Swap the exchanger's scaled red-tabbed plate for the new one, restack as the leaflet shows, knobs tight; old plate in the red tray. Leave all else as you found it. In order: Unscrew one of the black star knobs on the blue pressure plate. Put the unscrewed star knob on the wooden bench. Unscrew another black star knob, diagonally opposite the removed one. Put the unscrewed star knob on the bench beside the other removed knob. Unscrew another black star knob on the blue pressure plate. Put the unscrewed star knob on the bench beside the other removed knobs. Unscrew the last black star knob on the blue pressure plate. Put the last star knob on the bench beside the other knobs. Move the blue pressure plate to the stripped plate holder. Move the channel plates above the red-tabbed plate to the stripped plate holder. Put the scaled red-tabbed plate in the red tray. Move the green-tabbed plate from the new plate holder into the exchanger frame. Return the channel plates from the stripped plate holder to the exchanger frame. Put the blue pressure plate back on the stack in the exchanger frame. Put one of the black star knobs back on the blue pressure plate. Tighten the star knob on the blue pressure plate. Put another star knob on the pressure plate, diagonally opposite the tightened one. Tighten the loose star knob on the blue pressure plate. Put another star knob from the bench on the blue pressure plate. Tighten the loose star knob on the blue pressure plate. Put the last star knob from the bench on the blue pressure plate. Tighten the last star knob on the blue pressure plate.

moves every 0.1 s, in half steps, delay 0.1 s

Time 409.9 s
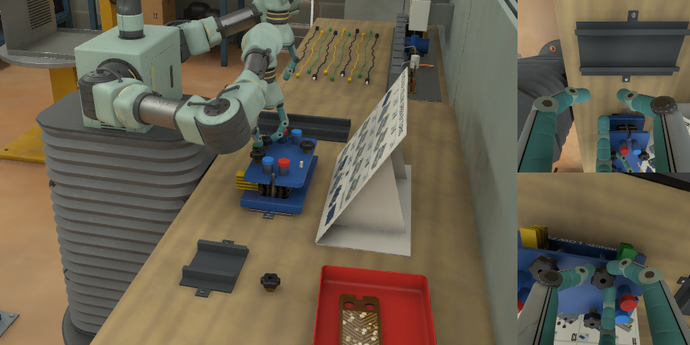C527 R506647583504600502552496585027t500479646i519502644m486518645e485611519 L514629649500600499596500529043t500529647i526485646m475485646e519593715

Rt500500499i500499500m501500500
R502496501t500499500i501501500m499501500
Rt500498500i501502500m497501500
Rt500498500i501503500m496501500
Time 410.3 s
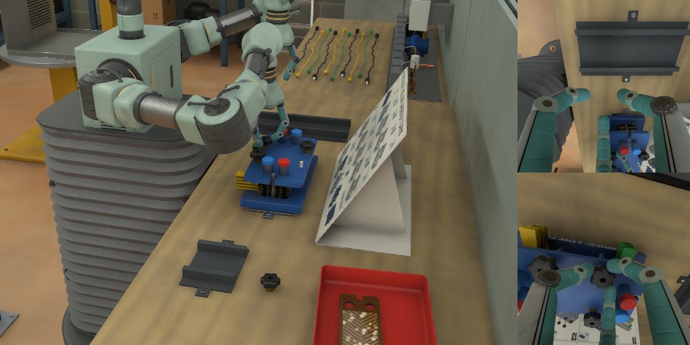C527 R506647584504600503552496585032t500475646i523501645m486520646e485611519 L514629649500600499596500529043t500529647i526485646m475485646e519593715

Rt500495500i504507500m492500500
R499490502t500494500i506508501m492498501
R497476501499500502500t500496500i504512501m493497500
R498454489498494503500t500499500i501508501m496497500
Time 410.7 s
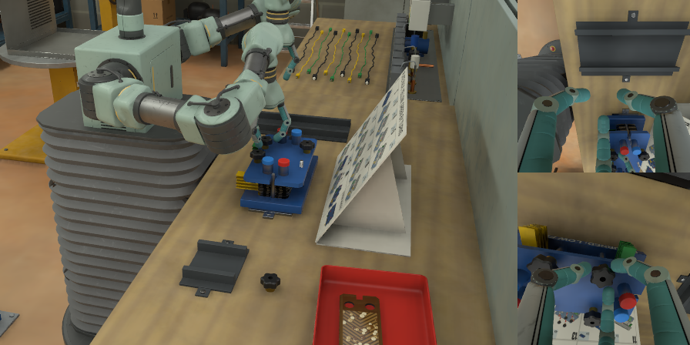C527 R507646584504600503553495585040t500471646i526507645m479519646e485611519 L514629649500600499596500529043t500529647i526485646m475485646e519593715

R498430470498486503500i499505501m497497500
R498430438496470502500
R500446403496454502500
R499472376496440502500i499500500
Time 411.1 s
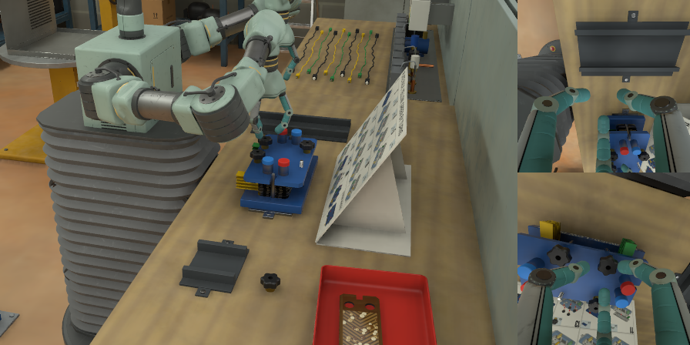C527 R507637578502600501544498590044t500470646i527515646m474515646e479600515 L514629649500600499596500529043t500529647i526485646m475485646e519593715

R500488360496434502500
R499494357496432502500
R499496357496432502500
R501496359497432501500
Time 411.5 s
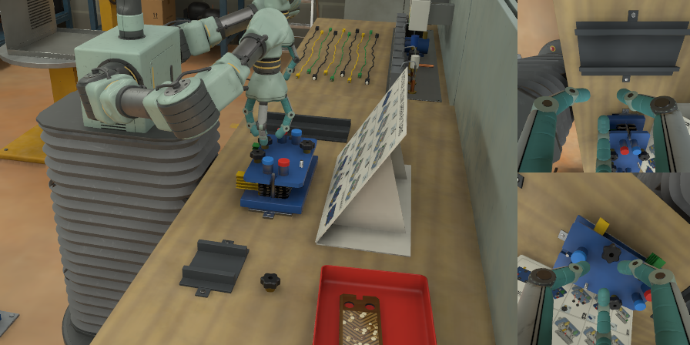C527 R507635559501600500514500599044t500470646i526515646m474515646e467597505 L514629649500600499596500529043t500529647i526485646m475485646e519593715

R501498359499430502500
R501498359500430500500
R501496359498430499500
R501496359498430499500
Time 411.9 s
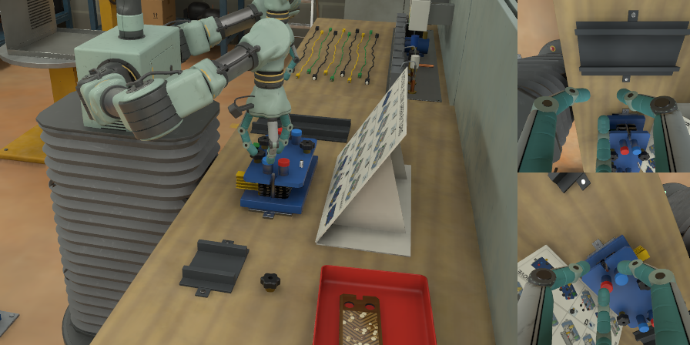C527 R508634533500600500471500596044t500470646i526515646m474515646e449594494 L514629649500600499596500529043t500529647i526485646m475485646e519593715

R501496359498430499500
R500496360498430499500
R500496360498430499500
R500498360498430499500
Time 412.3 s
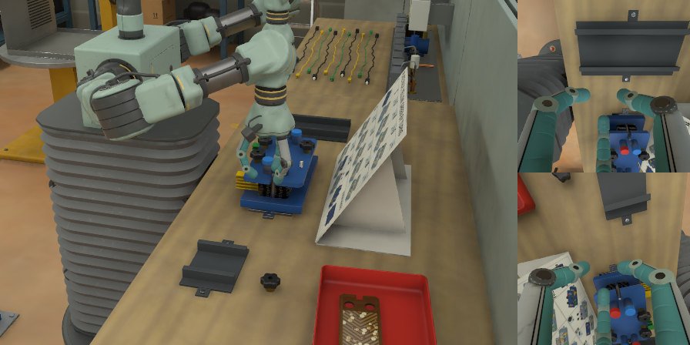C527 R508634509500600501437500578044t500470646i526515646m474515646e441592492 L514629648500600500596500529043t500529647i526485646m475485646e519593715

R501500359497430501500
R501512361497432501500
R501530369497434501500
R500556385498442499500
